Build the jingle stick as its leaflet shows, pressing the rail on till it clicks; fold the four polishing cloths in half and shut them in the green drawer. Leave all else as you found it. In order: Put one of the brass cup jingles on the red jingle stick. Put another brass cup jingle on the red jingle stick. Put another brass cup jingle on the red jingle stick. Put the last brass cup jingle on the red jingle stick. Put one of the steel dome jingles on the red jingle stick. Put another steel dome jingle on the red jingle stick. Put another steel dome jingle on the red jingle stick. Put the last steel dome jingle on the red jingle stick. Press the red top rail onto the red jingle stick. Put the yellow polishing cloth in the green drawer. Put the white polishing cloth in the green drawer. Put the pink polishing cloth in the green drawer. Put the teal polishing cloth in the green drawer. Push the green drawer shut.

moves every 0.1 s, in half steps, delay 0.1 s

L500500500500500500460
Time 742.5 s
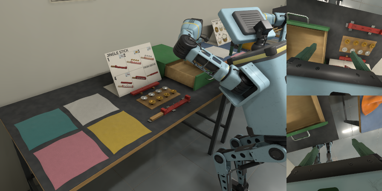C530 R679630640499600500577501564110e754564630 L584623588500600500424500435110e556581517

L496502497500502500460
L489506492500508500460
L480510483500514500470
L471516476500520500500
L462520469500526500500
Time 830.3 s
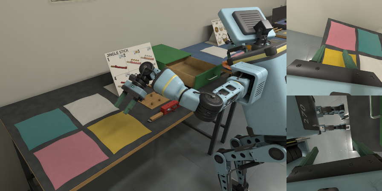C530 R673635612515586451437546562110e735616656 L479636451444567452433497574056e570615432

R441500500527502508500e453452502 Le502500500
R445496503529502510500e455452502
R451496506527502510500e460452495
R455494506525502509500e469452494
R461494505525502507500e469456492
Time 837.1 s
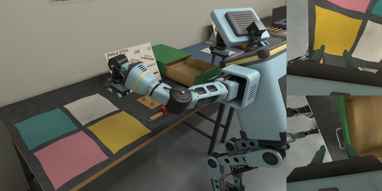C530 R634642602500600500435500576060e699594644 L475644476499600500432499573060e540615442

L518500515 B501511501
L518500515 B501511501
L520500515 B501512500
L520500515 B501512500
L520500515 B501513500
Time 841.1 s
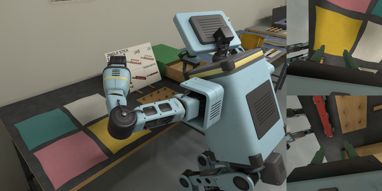C530 R577642562500600500434500575060e642594606 L475644476500600500432500573060e485616404

L529500522e490494517 B501518501
L527500522e491498519 B502518501
L527500522 B502517501
L527502522 B502517501
L529500522500502500500 B502517501
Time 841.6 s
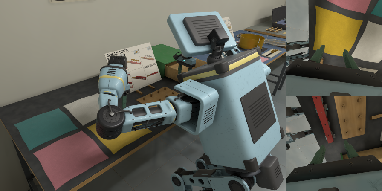C530 R569642557500600500433500575060e634594600 L475644476500600500432500573060e475615403

L527500522 B502517500
L527500522 B502517500
L529500522 B502517501
L529500522 B502517501
L528500520 B502517501
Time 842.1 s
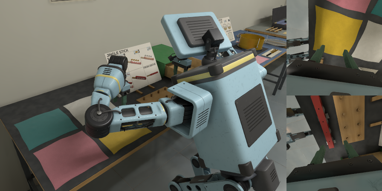C530 R561642551500600500433500574060e626594595 L476644476499600500432499573060e465615404

L526500520 B502517501
L525500521 B501517501
L527500522 B501516500
L528500520 B502516500
L528500520 B502516501
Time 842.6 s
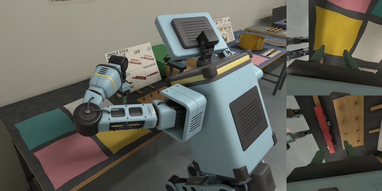C530 R553642545500600500433500574060e617594589 L476644476499600500432499573060e453615407

L523500521 B502516501
L526500520e494494527 B502516501
L526500520e496492530 B502516501
L524500519e496496530 B501515501
L524500519500502500500e496498530 B501515500
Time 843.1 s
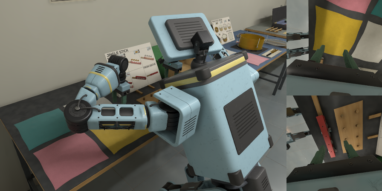C530 R545642540500600500433500574060e609594584 L475644476499600500431499573060e445614409

L526500518e498496532 B502515500
L524500517 B502515501
L522500517 B501514501
L524500517 B501514501
L524500517 B502514500
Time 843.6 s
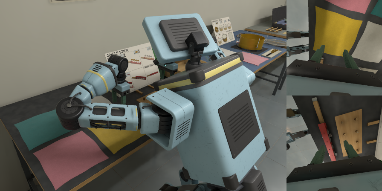C530 R539642535500600500433500574060e602594579 L476644476499600500432499573060e438613412

L522500517 B502514500
L520500519 B501513501
L522500517 B501513501
L522500515 B501513500
L520500515 B501512500
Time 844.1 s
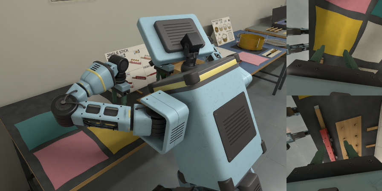C530 R533642530500600500433500574060e596594574 L476644476499600500432499573060e432612416

L520500517 B502512501
L520500517 B502512501
L518500515 B501512500
L519500513 B501511500
L519500513 B501511501
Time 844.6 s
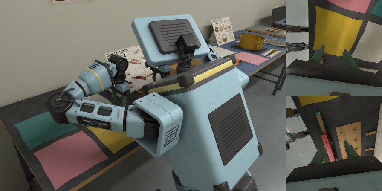C530 R527642526500600500432500574060e590594571 L476644476499600500432499573060e428612419

L516500514 B501511501
L517500512 B501510500
L517500512e504492519 B501510500
L517500512500502500500 B501510501
L515500512 B501509501
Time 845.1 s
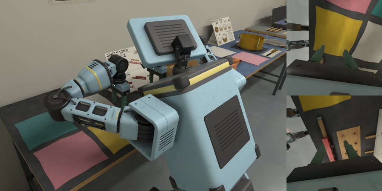C530 R522642523500600500432500574060e586594567 L475644476499600500432499573060e425610421

L515500512 B501509500
L515500512 B501508500
L513500510 B501508500
L513500510 B501508500
L513500510 B501508500
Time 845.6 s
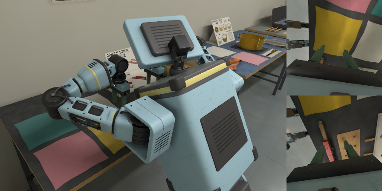C530 R519642521500600500432500574060e582594565 L476644476499600500432499573060e423610423

L511500508 B501507501
L511500508 B501506501
L511500508 B500506500
L509500507 B500506500
L507500505 B501506500
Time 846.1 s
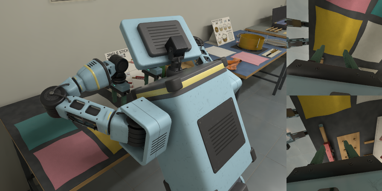C530 R516642518500600500432500573060e579594562 L475644476499600500432499573060e421609425

L507500507 B501505500
L507500507 B500504500
L509500505 B500504501
L508500503 B501504501
L503500504 B501504500
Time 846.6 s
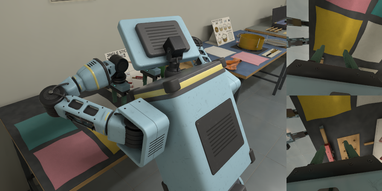C530 R514642517500600500432500573060e577594561 L476644475499600500432499573060e420609426

L503500504 B500503500
L506500503 B500502500
L506500503 B500502500
hold
L500500502 B500501500
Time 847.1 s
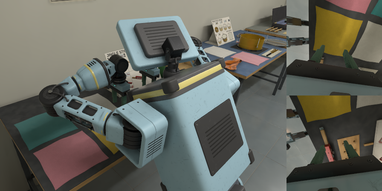C530 R512642516500600500432500573060e576594560 L476644476499600500432499573060e419609427

B500501500
hold
L502500500
hold
hold
hold
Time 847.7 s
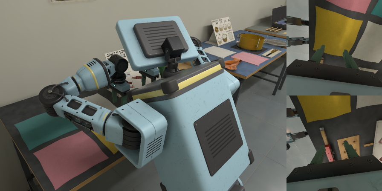C530 R512642516500600500432500573060e575594560 L476644476499600500432499573060e419609427

R495506495 L496506497
R489514489 L491514493e492494481
R483526480 L484524486e490488468
R477534473 L476532483e485506462
R472540468 L472540480e485524462
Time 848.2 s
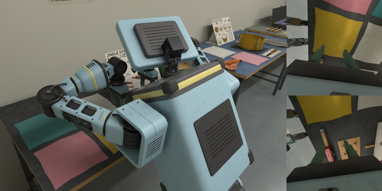C530 R510645513500600500432500573060e572595560 L474647474499600500432499573060e418608423

R468546464 L469544476e485530458
R467546461 L469544476e486528454
R467548461 L469546476e488526452
R467546463 L469546476
R468548464 L471548476
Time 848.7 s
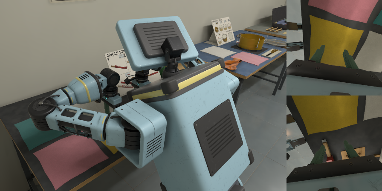C530 R500659503500600501432499573060e555601555 L465660467499600500432499573060e414616409

R470550466 L475550479
R474554468 L476552481
R479558477 L482554485
R484562484 L487556490
R489554491498500500500 L493550495
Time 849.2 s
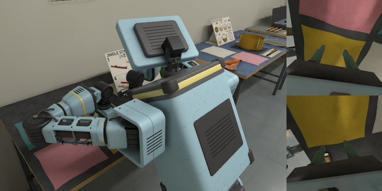C530 R493674495500600501432499573060e544610551 L458675462499600500432499573060e413625399

R493544493e489520494 L495540495
R496532497 L496526497500500500500
R498520498 L498518498
hold
R500502500
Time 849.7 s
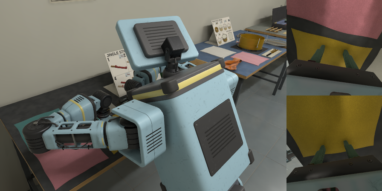C530 R492684493500600500432500573060e542614550 L457684461500600500432500573060e413628398

hold
R500500500 L500500500
hold
R500502500 L500502500
R500504500 L500504500
R500506500 L500506500
R500506500 L500506500
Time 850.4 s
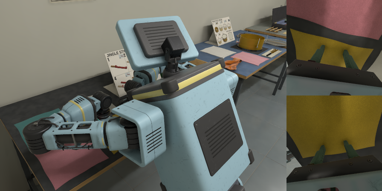C530 R492684494500600500432500573060e542614550 L457684461500600500432500573060e413629398

R500506500 L500506500
L500506500
hold
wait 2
R500506500500500500494 L500506500500500500494
hold
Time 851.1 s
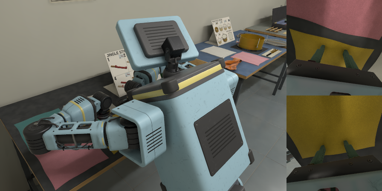C530 R492684494500600501432499573060e542614550 L457685461500600500432500573060e413629398

hold
hold
R500504500500500500493 L498504502500498500494
hold
L498506500500500500497
